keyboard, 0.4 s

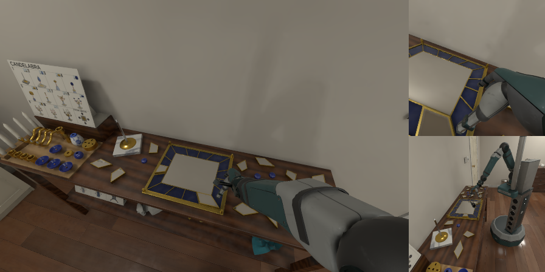R 79 652 344, -40 92 5, 36 10 93, 65, tips 15 -9 124, 15 99 126, 6 43 74. Base. Head 57 46. Camera 1514, 0 72 70, 100 0 0

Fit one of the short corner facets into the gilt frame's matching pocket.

> d79 r1 w51 k4 e7 l2 z2
